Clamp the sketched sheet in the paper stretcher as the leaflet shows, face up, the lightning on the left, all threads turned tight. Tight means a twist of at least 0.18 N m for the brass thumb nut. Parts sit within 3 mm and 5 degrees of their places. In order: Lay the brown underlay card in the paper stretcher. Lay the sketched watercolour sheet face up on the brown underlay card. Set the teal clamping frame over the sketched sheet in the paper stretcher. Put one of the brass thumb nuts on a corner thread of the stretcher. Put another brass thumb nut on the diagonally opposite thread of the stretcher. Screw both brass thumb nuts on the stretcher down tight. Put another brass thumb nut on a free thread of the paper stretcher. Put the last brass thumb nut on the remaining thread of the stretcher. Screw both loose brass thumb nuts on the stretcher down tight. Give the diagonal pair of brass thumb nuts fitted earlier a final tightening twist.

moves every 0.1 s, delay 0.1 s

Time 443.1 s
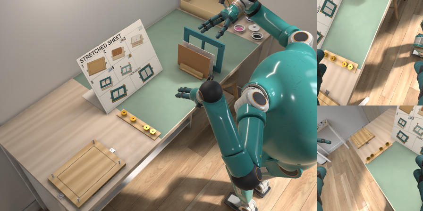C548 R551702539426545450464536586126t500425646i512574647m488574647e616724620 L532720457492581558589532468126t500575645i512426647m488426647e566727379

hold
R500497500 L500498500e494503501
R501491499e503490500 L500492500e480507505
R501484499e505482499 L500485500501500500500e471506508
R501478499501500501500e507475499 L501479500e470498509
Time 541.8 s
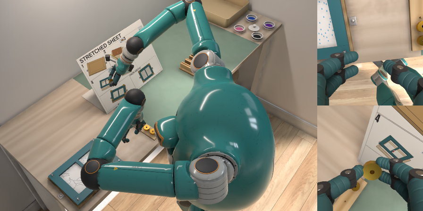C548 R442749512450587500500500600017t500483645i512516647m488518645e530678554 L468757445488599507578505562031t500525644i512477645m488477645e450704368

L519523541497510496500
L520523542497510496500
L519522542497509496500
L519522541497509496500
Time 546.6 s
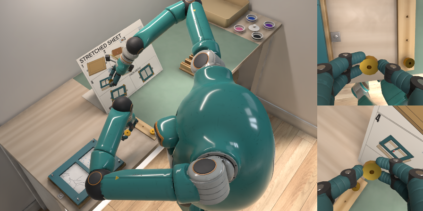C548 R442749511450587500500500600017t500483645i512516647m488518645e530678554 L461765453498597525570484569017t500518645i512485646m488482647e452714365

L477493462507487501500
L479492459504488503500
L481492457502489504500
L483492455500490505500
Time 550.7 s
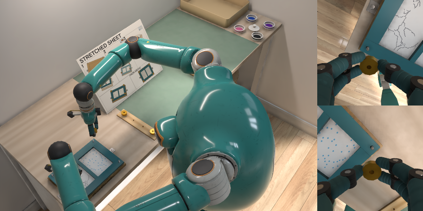C548 R427765454500600501483499599017t500483645i512516647m488518645e470702514 L418765388500600500526500597017t500518645i512485646m488482647e457707325

R485499503500481500500 L497500497500482500500
R489500501500466500500 L497500497500467500500
R496500500500452500500 L499500499500455501500
R500500500500446500500t500515493i500483493 L501499501501450501500t500485494i500510496m500514494
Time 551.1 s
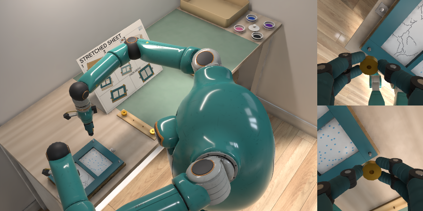C548 R423765455500600500456500590017t500483645i512516647m488518645e469701513 L417765387501600500498500600017t500518645i512485646m488482647e457707325

R500499501500444500500t500517493i500482493m500490497 L501499501501448501500t500483493i500512496m500516494
R500500500500444500500t500518492i500481492m500489496 L500500500500448500500t500481492i500513495m500517493
R500500500500444500500 L500500500500448500500t500480491i500514495m500518493
R500500500500444500500 L500500500500448501500
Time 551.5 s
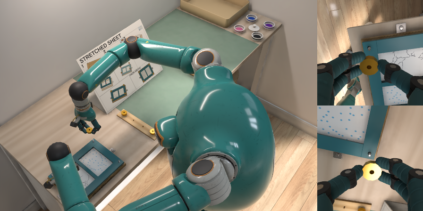C548 R422765455500600500405500530017t500483645i512516646m488518645e469700513 L417765387500600500430500571017t500518645i512485646m488482647e457709325

R500499500500444500500 L500500501500448501500
R500500500501444500500 L500500501500448501500
R500500501501449500500 L500500500500449500500
R500500500500467500500 L500500499500448500500
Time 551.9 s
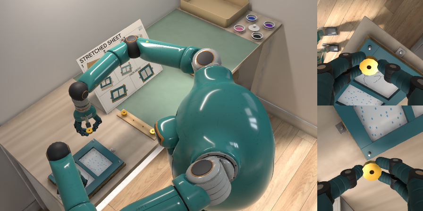C548 R423765455500600500414500450016t500483645i512516646m488518645e469699513 L417765387500600500400500502017t500518645i512485646m488482647e457711326

L500500500500448501500
R500500500500498500500t500516494i500483493m500491498 L501500500500448501500
Rt500512495i500486494m500494498 L501500500501448501500
L500500500501448501500
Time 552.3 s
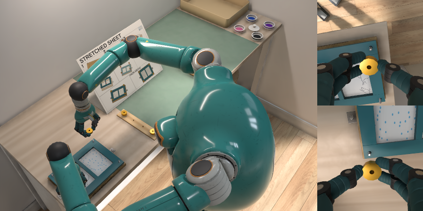C548 R422765455500600500432500427017t500483645i512516646m488518645e469699513 L417765387500600500427500432017t500518645i512485646m488482647e458714326

Rm500494498 L500500500500448500500
L500500500500448500500
L500500500500451501500
L500500500500470500500
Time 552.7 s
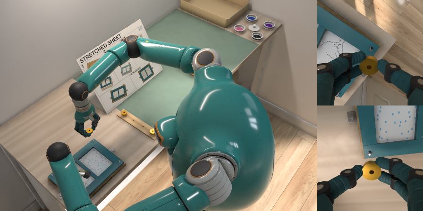C548 R422765455500600501432501427017t500483645i512516646m488518645e469699513 L417765387500600500496500400017t500518645i512485646m488482647e458717327

L500500500500489500500
Lt500483493i500512496m500516494
Lt500487495i500509497m500513495
R500501500 L500501500
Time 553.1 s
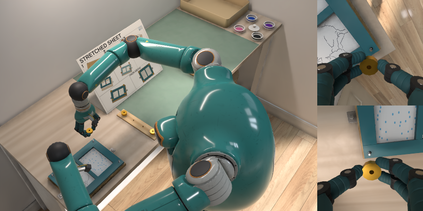C548 R422765455500600501432500427017t500483645i512516646m488518645e469699513 L417765387500600500523500403017t500518645i512485646m488482647e459718327

R501510500 L501509500
R502520501 L502518499
R502523501 L502521499
R502519501 L501518500
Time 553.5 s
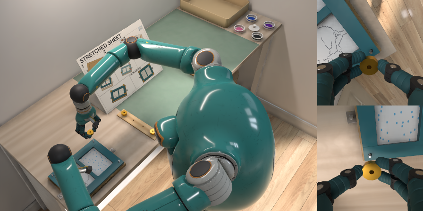C548 R423769455500600500432501427017t500483645i512516646m488518645e469701513 L418769387500600500523500403017t500518645i512485647m488482647e459720327

R501516500 L501515500
R501514500 L500512500
L500507500
R500501500
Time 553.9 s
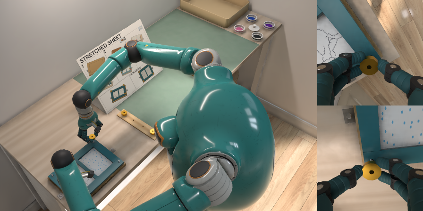C548 R424777455500600501432501427017t500483645i512516646m488518645e470705512 L418776387500600500523500403017t500518645i512485647m488482647e461723327

hold
hold
R500501500
R499502501 L500501499
R499503501 L500502499
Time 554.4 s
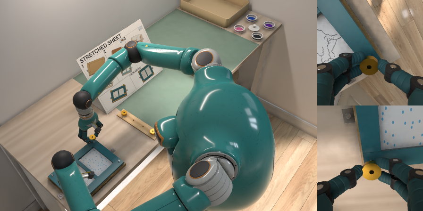C548 R424777455500600500432500427017t500483645i512516646m488518645e470705512 L418776387500600500523500403017t500518645i512485647m488482647e461723327

R500504501 L500504500
R500505500 L500505500
R500506500 L500505500
R500505500 L500506500t500485494i500510496m500514495
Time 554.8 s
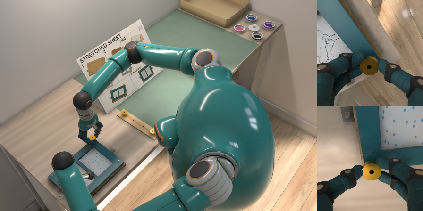C548 R423779455500600500432500427017t500483645i512516646m488518645e470706512 L418778386500600500523500403017t500518645i512485647m488482646e461724327

R500505500 L500505501t500486494i500509496m500513495
R500505500 L500505501
R500505501 L500505501t500484494m500513495
R500499500t500514494i500485494m500493498 L500499500t500481492i500510496m500514495
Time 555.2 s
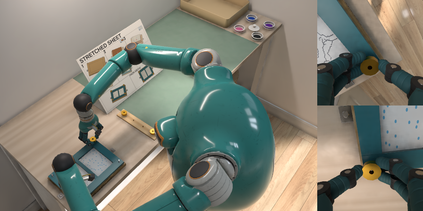C548 R423781455500600500432501427017t500483645i512516646m488518645e470707512 L418780386500600500523500403017t500519645i512486646m488483646e461725327

Rt500515494
Ri500484494 Lm500515495
R500499501
hold
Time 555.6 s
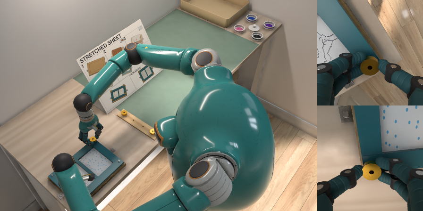C548 R423781455500600500432501427017t500483645i512516646m488518645e470707512 L418780386500600500523500403017t500519645i512486646m488483646e461725327

hold
R500500501t500517493i500482493m500491497 L501500501t500485494i500507498m500512496
R500501501t500518492i500481492m500490496
R500503501 Lt500484494
R500504501 Lt500482493i500510497m500514495
R500500500 L500500500t500480491i500512496m500516494
Lt500479490i500512495m500517493
hold
Lt500479491i500512495
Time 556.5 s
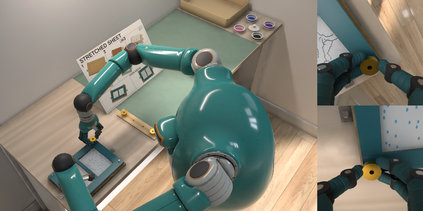C548 R423781455500600500432500427016t500483645i512516646m488517645e470707512 L418780386500600500523500403017t500518645i512486646m488483646e461725327

R500500501
hold
R500500501500504500500t500517493i500483494m500491498 L500500501500504500500t500483493i500510497m500514495
R500500500500523500500t500514494i500485494m500493498 L500500500500523500500t500489496i500505499m500510497
R500500500500544500500t500512495i500486495m500494498 L499500499499543500500t500490496i500504499m500509497
R500500499500554500500t500511496i500487495m500495498 L499500499499553499500m500508497
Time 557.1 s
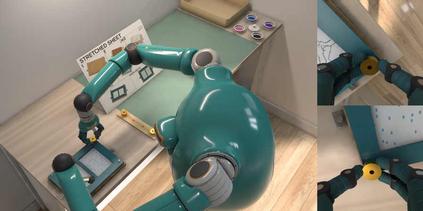C548 R424781455500600500417500444017t500483645i512516646m488518645e470708512 L418779386500600500500500400017t500519645i512486647m488483646e461724326

R500501499500556500500i500488496m500496499 L499500499499555499500t500491497i500504499
R500501499500556500500t500510497 L498500499499555499500t500490497
R500501499500556500500m500497499 L498500499500555499500t500489496i500505498
R500501499500556500500t500509497 L497500499500555500500m500509497
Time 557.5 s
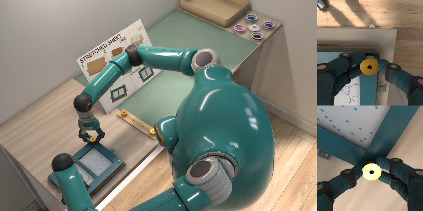C548 R423781455500600501403500524017t500483645i512516646m488518645e470709512 L417779386500600500427500431018t500519645i512485647m488483646e460720326

R500501499500556500500 L497500500500555500500t500488496i500506498
R499501499500556500500 L497500500499555500500t500489496m500510497
R499501499499556500500 L497500500499555500500t500490496
R499501500499555501500 L498500501499555499500
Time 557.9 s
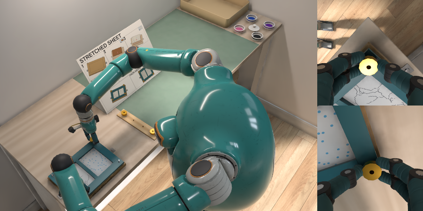C548 R423781454500600501452500588018t500483645i512516646m488519645e470711511 L417779386500600500400500506018t500518645i512484647m488482646e459716325

R499501500500556500500e502510498 L498500501500555499500
R499501500500557500500 L498500501500555500500
R499501500500557500500 L498500501500555500500
R499501500500556500500 L498500502499556500500
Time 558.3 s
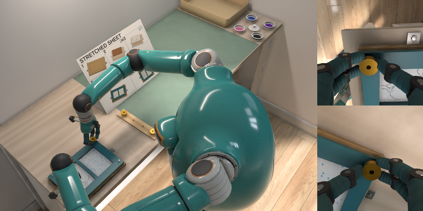C548 R423781454500600500533500594017t500483645i512516646m488518645e471715511 L416780386500600500436500577018t500518645i512484647m488482646e458713326

R499501500500556500500 L498500502499556500500
R499501501500556500500 L499500502500555499500
R499501501500556500500 L499500501500555499500
R499501501500555500500 L499500501500555500500
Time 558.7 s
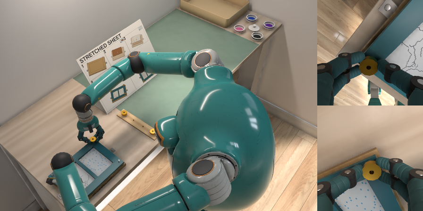C548 R422781455500600501588500548017t500483645i512516646m488518645e472718510 L417780387500600499504501600018t500518645i512484647m488481647e457710327

R500501501499556500500 L499500502500556500500
R500501501500557500500 L500500501500555499500
R500502501500556500500e504513498 L500500501500555499500
R500502501500557500500 L500500501500556499500
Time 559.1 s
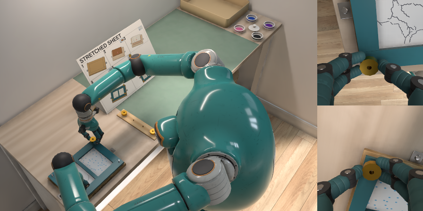C548 R422781455500600500590500457017t500483645i512516646m488518645e473721510 L417780387500600500582500558018t500518645i512485647m488482646e457708326

R501501501500556500500 L500500501500555499500
R501501501500556500500 L500500501500555499500
R501502501500556500500t500507497i500492497m500498499 L501500500500555500500t500492497i500504498m500507498
R501502501500556500500t500502499i500497499m500499500 L501500500500556500500t500497499i500501499m500502499
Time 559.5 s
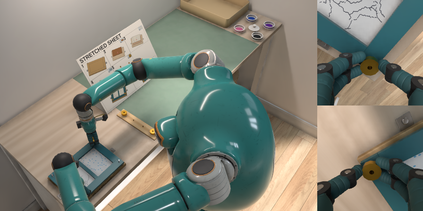C548 R423781455500600500529500404017t500483645i512516646m488518645e474726509 L417780387500600500598500480018t500519645i512486646m488483646e456706326

R501502501501549500500t500499500i500501500m500501500 L500501499499548499500t500501500i500499500m500499500
R501502500501510500500t500498500i500502500m500502500 L500500500499510499500t500502500i500498500m500497500
R500501501500469500500t500497500i500503500m500503500 L500500500500468500500t500503500i500496500m500496500
R499500501500448500500t500497500i500503500m500503500 L500500500501448501500t500503500i500496500m500496500
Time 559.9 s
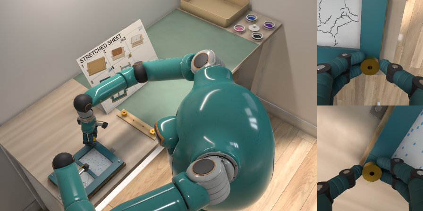C548 R423781455500600500484500401021t500481645i512518647m488520645e476729508 L418780387500600500580500439021t500521645i512484646m488481646e456705326

R499499500500444500500t500497500m500502500 L500500500501444501500
R500499499500445500500i500501500m500501500 L500500500500444501500t500501500i500495500
R500499500500445500500t500498500i500503500m500499500 L500500500500444501500
R500500500500445500500t500498500m500499501 L500500500501444501500
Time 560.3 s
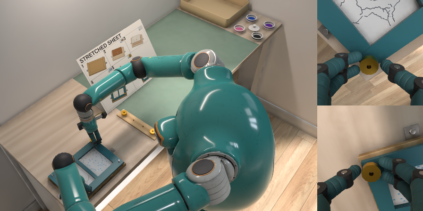C548 R423781455500600501567500426027t500478645i512521647m488523645e474724510 L418780387500600500597500525028t500524645i512479646m488477647e456707326

R500500500500445500500i500502500 L500501500501444501500
R500500500500445500500m500500501 L500501500501445501500
R499499499500445500500 L500500500501445501500
R500499499500444500500m500501500 L500500500500444500500
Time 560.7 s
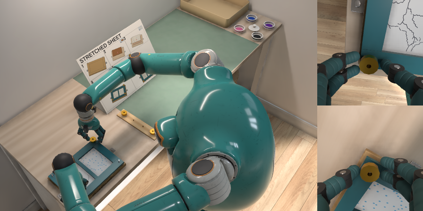C548 R423781455500600501599500489029t500476645i512523647m488522646e473720511 L417780387500600500555500583029t500524645i512477646m488477647e457709325

R500499500500444500500 L500500500500444500500
R500500500500445500500 L500500500500444501500
R500500500500445500500 L500500500501444501500
R500500500500445500500 L499500500501444501500
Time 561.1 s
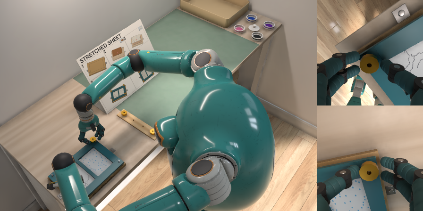C548 R423781455500600500568500573030t500476645i512523647m488523646e472716511 L417780387500600500465500594029t500524645i512477646m488477647e457711326

R500500500500445500500 L499500500500444501500
R500500500501445500500 L500500500500444501500
R499499499500445500500 L500500500501445500500
R500500499500445499500 L500500500501445501500
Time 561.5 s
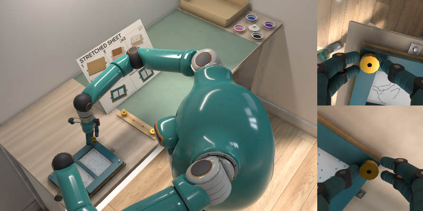C548 R423781455500600500493500600030t500476645i512523647m488523646e471713512 L417780387500600500407500538029t500524645i512477646m488477647e458714326

R500499500500444500500 L500500500500444501500
R500500500500444500500 L500500500500444500500
R500500500500444500500 L499500500501443500500
R500500500500445500500 L499500500501444501500
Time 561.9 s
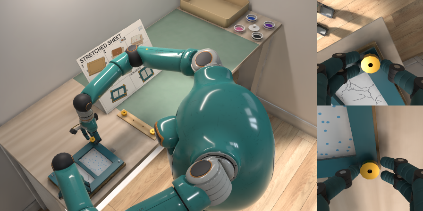C548 R423781455500600500428500569030t500476645i512523647m488523646e470710512 L417779387500600500406500466029t500524645i512477646m488477647e459717326

R499499500500444500500t500504500i500496500m500497500 L500500500500443501500t500496500i500504500m500504500
R499499499500444500500i500495500m500496500 L500501500500444501500t500495500m500505500
R500500500501444500500t500504500i500495500 L500500500500444501500i500504500
R500500500501445500500t500499500i500495500m500496500 L500500500501444500500t500501500i500504500m500505500
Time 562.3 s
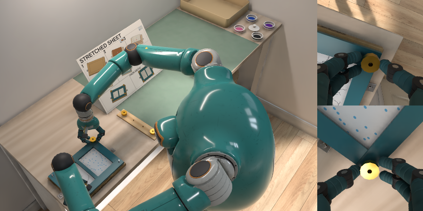C548 R423781455500600500401500484025t500478646i512520647m488521646e470708511 L417780387500600500472500404024t500521646i512480646m488481647e460721327

R499500500500449500500t500499500i500495500m500496500 L500500501501448500500i500504500m500505500
R500500500500468500500i500495500m500496501 L501500501500467500500i500504500m500505500
R500500500500487500500i500495500m500496501 Li500504500m500505500
Ri500499500m500495500 Li500504501m500500499
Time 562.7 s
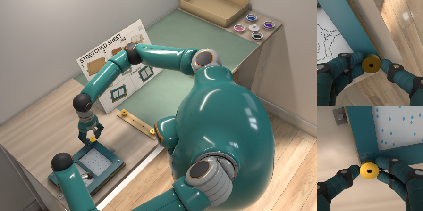C548 R423781455500600500427500431022t500477646i512516647m488517647e469707511 L417779387500600500531500405022t500523646i512484646m488485647e461724328

Rt500503499i500497499m500498499 Li500505500m500500499
R501500501500504500500t500507498i500495498m500497498 L500500500500504500500t500497499i500501499m500503499
R501500501500524500500t500509497i500493497m500496497 L500500500500523500500t500493498i500503498m500507499
R500500500500545500500m500495498 L500500499500544500500i500503498
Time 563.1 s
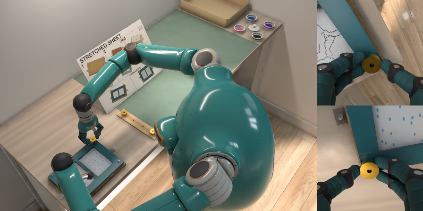C548 R423781455500600500427500432020t500478645i512515647m488516647e469706511 L417779387500600500529500404021t500523646i512486647m488485646e461724328

R500500500500554500500t500507498i500492497m500494498 L500500499500554500500t500492498i500505498m500507498
R500500500499556500500e502508501 L500500500499556499500i500506498
R500500500499556500500t500508498i500492497m500494498 L499500500499556499500
R500500500500556500500t500509497 L499500500499556499500t500492497i500507497m500508497
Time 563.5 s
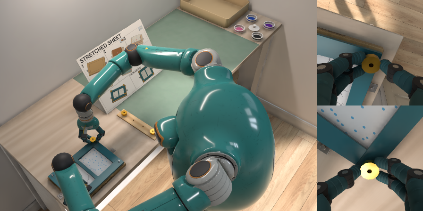C548 R423781455500600500400500510018t500479645i512514647m488515646e470709511 L417780387500600500449500414019t500522646i512485646m488486647e460721327

R500500500500556500500t500510497i500491497m500493498 L499500499500556500500t500491497i500508497
R500500500500557500500 L499500499500556500500t500490497i500509497m500509497
R500500499500556500500 L498500500499556499500t500490497
R500500499500556500500 L498500500499556499500
